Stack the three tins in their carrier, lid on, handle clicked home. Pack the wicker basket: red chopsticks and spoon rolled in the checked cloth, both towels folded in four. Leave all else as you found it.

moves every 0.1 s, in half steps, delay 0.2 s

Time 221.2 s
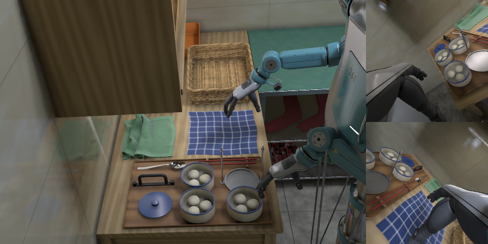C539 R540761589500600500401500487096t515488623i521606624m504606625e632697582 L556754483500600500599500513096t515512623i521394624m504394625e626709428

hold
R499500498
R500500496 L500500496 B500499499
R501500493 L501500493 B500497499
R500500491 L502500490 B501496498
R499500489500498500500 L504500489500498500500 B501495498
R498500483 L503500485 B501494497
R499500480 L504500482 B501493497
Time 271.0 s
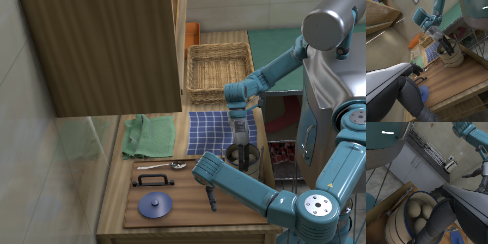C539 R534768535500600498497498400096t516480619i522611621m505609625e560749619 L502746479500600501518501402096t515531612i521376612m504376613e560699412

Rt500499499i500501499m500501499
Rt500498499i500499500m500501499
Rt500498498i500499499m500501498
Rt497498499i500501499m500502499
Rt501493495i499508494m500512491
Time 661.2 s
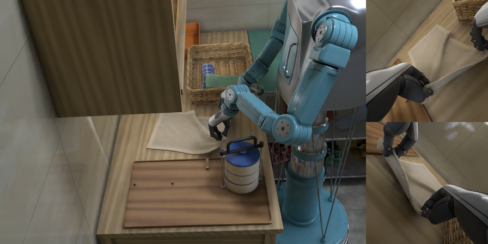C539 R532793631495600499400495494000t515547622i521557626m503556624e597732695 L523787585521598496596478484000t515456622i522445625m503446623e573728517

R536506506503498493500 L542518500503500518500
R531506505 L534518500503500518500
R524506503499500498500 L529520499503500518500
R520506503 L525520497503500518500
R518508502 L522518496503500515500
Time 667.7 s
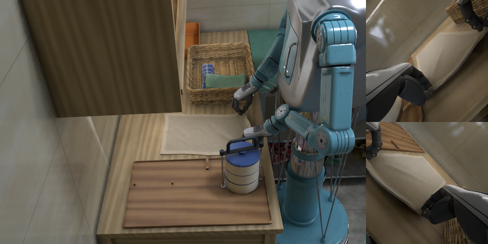C539 R545795633500600500400499492000t515547622i521557626m503556624e604731698 L546799577486599501599514490006t516460621i520440624m504437624e599730508

Lt499510502i501497501
L502504499500500503500t499506502i500501500m500502501
L502506499501500504500t499500500i500503499m500501499
L502506499502500506500t500490497i499509497m500504498
L502506499500500507500t502478491i499516494m500507496
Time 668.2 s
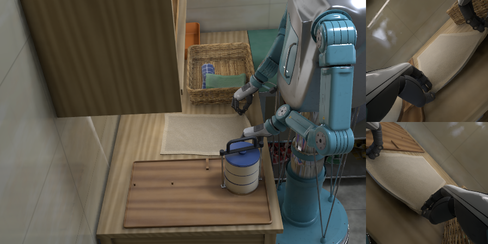C539 R545795633500600500400499492000t515547622i521557626m503556624e604731698 L545798577482598502598518490013t516465623i521437625m504437625e599730508

L499504498500500507500t504469485i499521491m500511496
L500502500
L500502500500500503500i498519492
Lt502474486i497520491m500506497
Lt503476488m500506498
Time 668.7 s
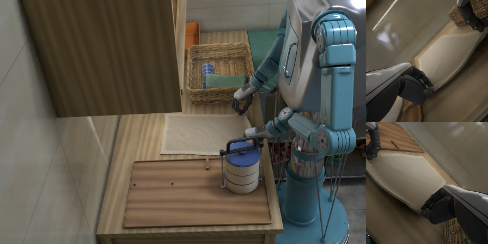C539 R545795632500600500400500492000t515547622i521557626m503556624e604731698 L545799577477597502597523490000t517456621i521442624m504445622e600730508

L499502498t504479490i503519493m501504499
Lt505475487i503522491m501506498
L497502500i502523490
Lt503473485i500524489m501508497
L498504501t503472485i499524489
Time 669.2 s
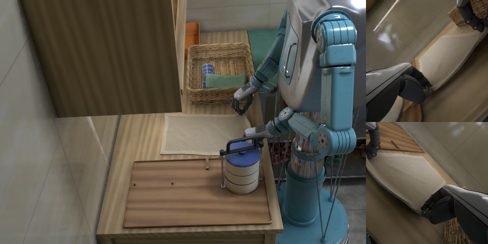C539 R545795632500600500400499492000t515547622i521557626m503556624e604731698 L545799577477597502597523490000t517455621i520442625m504445623e600730508

hold
Lt503472484m500508496
Lt503471484i498525488m500509496
hold
hold
Lt502471483
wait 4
R503494500500500503500 L498490501500502490500
R504486499500500507500 L496474501499504481500
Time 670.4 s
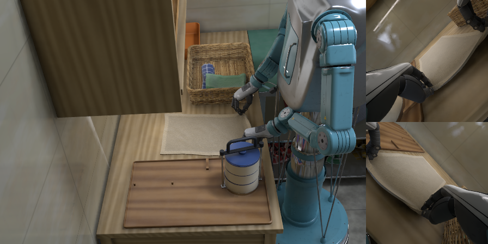C539 R545795632500600500400499492000t515547622i521557626m503556624e604731698 L544799577477597502597523491000t518455622i522442625m504447623e600730508

R506482501500500510500 L494464502496504478500t502470483i497526488
R506482501 L497462502496504478500
R503468500500500497500 L498456501498504480500
R500454500501500487500 L498448501499502481500m501508496
R499446498502500482500e472498505 L498444501497500482500e469492495
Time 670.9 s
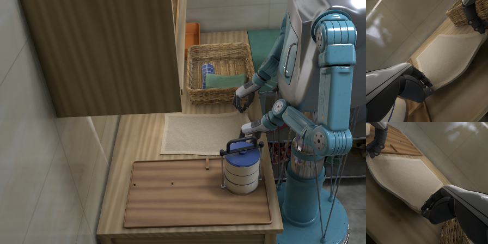C539 R546791633495600500400495492000t515547622i521557626m503556624e606731700 L544791577493600501599507487000t518455622i522443626m504448623e595728505

R500446500502500482500e468498501 L501446502496500481500t502469482
R500446500502500482500e470500497 L500446500496500481500
R502446499500500480500e470502492 L500446500499500481500i497526487
R502444499502500482500e467504489 L500444500497500482500
R499442498503500483500e465504486 L500442500497500482500i497526487
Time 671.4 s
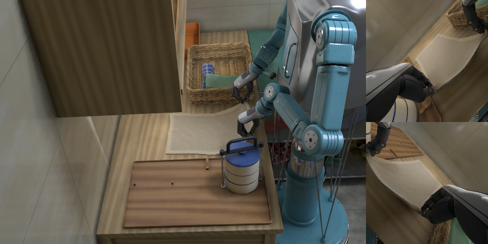C539 R546777633510599500401510492000t515547622i521557626m503556624e598730700 L545777577510599498599490487000t518456622i522443626m504448623e587726504

R499442498503500483500 L498442501498500484500
R500442500501500484500 L498442501498500484500
R500442500501500484500 L498442501497500485500
R498446501501500484500 L498446501497500485500
R497466500502500489500 L500466500
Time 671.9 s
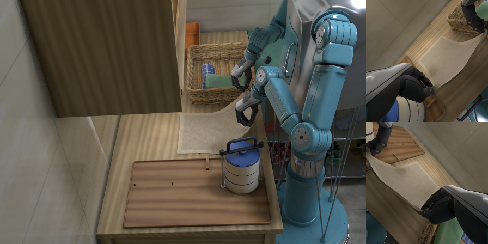C539 R547761633525597502403525493000t515547622i521557625m503555624e589731695 L546761577525597497596475487000t518456623i522443626m504448623e579726508

L500488500499500496500
hold
hold
hold
hold
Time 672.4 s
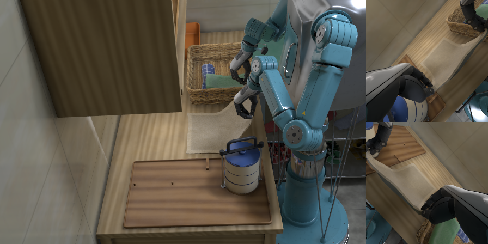C539 R547755632531595503405531493000t515547622i521557625m503555623e586731693 L546755577531595496594469487000t518456623i522443626m504448623e576726510

R490504503499500498500 L488504504
R477508506 L475508506499500498500
R469510508500500497500 L469510508500500497500
R466510507 L467508506500500497500
R460504506500500497500 L460504506500500497500
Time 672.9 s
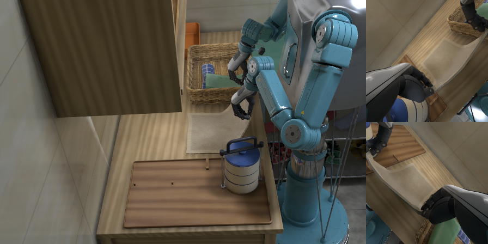C539 R543757634532595502406532493000t515547622i521557625m503555623e584731693 L542757578532595496594468487000t518456623i522443626m504448623e574726512

R453500507499500496500 L453502507499500496500
R447500508499500496500 L447502508499500496500
R444502508501500494500 L444502508499500496500
R441508508501500494500 L441506508499500496500
R439514507501500494500 L439514507499500496500
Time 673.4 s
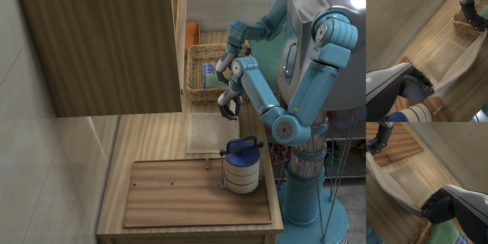C539 R531757635536593503407536493000t515547622i521557625m503555623e577729691 L529758580536593495593464488000t518456623i522443626m504448623e567725517

R435518509501500494500 L434518508500500493500
R435518509501500494500 L436518507500500493500
R445524505499500496500 L445524505499500496500
R455530503499502496500 L454530504500500497500
R460532502499502496500 L460532502500500497500
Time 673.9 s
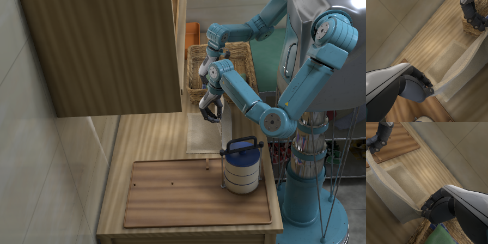C539 R515762637541591503409541493000t515547622i521557625m503555623e568726687 L513762582541591494590458488000t518456622i522443626m504449623e558722524

R460532502500500497500 L460532502499500496500
R458532503500500497500m502490496 L458534503
R460534502502500496500 L461534504500500497500
R465536503501500494500 L467536502499498496500
R471538501 L471538501
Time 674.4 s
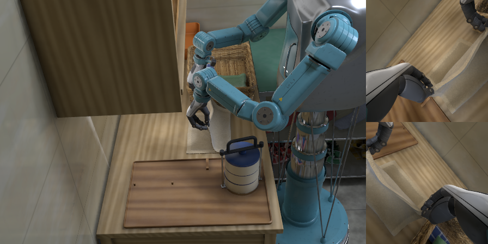C539 R504771638545589503411545494000t515547622i521557625m504555624e562724682 L502771583545589494588455488000t518456622i522443626m504449623e554720530

R474538501500500497500 L473538500498500497500
R473538500500500497500 L474538501499500496500
R473540500499500496500 L474538501499500496500
R476538500499500496500 L474540501
R481534501 L480536500
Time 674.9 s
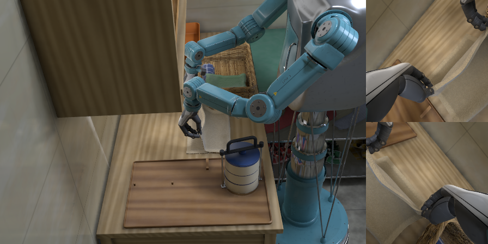C539 R496781638549587504413549494000t515547622i521557625m504555624e556721675 L495781583549587494586450489000t518456622i522443626m504449623e549718538

R486530500 L486530500500500500500
R487528499 L488528501
R487528499 L488526501
R487528499 L487526499
R490526500 L490526500
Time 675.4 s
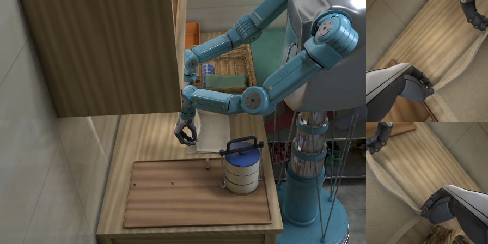C539 R492789638550587503414550494000t515547622i521557625m504555624e553718669 L491790583550586494586450489000t518456622i522443626m504449623e547716545

R493516500 L494518502
L497506500
hold
hold
hold
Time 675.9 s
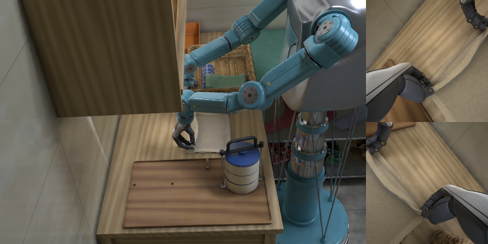C539 R491793638550587503414550494000t515547622i521557625m504555624e551717667 L489793583549587494586450489000t518456622i522443626m504449623e546714549

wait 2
R493502500500500503500 L493502500500500503500
R484504502499500506500 L484504499501500504500
R480504502500500507500 L480504500502500506500
R482506503500500507500 L480506500500500507500
R483506500500500507500 L483506500501500509500
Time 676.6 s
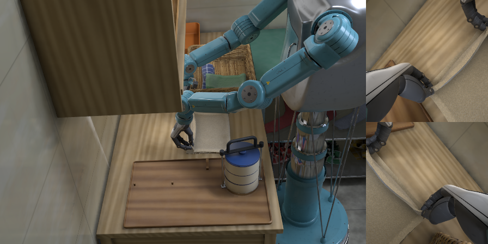C539 R488794639547588503412547494000t515547622i521557625m504555624e550716666 L487794583547588494587453489000t518456622i522443626m504449623e545713550

R481506501500500510500 L483506500501500509500
R482506503500500510500 L484506499501500509500
R485506503499500508500 L483506500501500509500
R491504501499500506500 L490504500500500507500
hold
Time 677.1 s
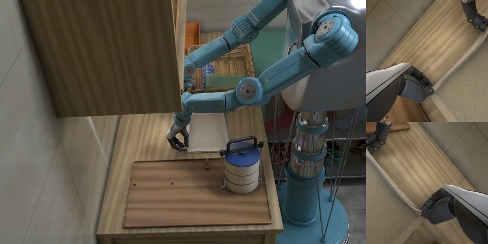C539 R483795639540592503409540493000t515547622i521557625m504555624e549715664 L482796583540591495591460488000t518455622i522443626m504449623e544712552

L500502497
hold
hold
L500500500
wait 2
R496500501500500503500t504526486i498477489m501491496 L496502501501500502500t501472485i497524489m501506497
R493502500501500504500t502512494i499487494m501496498 L494502502501500504500t499486493i498514494m500501499
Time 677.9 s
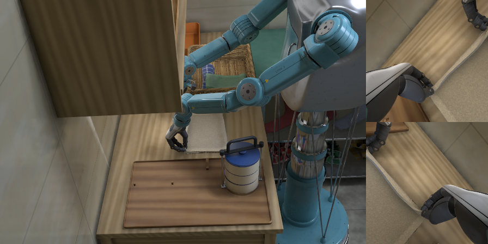C539 R483796639539592503408539493000t515547622i521557625m504555624e549715664 L482796583539592495591461488000t518455622i522443626m504449623e544713552

R493502500500500507500t500493501i499500499m500503501 L491500501500500507500t497505501i499501499m500493502
R490500500499498508500t500489502i499502500 L491502501500500507500t497508502i499499500
R488502501499500508500t500482503i499507500m500509502 L488502501501500509500t497515502i499493500m500488503
R487502499500500510500t499487502i499503500m501505501 L487502502501500509500t498510501i499497499m500495501
R484502499499500513500t499488501i499508500m501510501 L486502500501500512500t499510500i500493499m500494500
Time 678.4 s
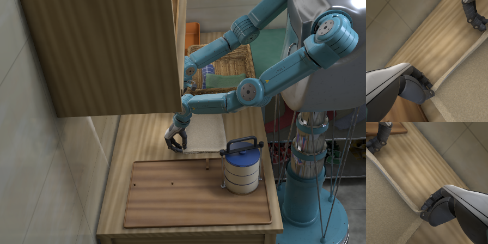C539 R480796639533594502406533493008t516537624i521560626m504559625e550716665 L479796583533594496594467488008t516463624i521441626m504441625e545713552

R483500500499500513500t500498500i499503499m501506500 L484500502502500513500t500502500i500499500m500499500
R481500501499500513500t500496500i499508499m501510500 L483502500502500513500t500505500i500494501m500494500
R480500500498500514500t500499500i499504499 L480500502502500513500t500502500i500497500m500497500
R480500500499500516500t500496500i499506500m500509500 L480500502503500515500t500505500i500494500m500495500
R480498500499500516500 L480498502502500516500t500501500i500498500m500499500
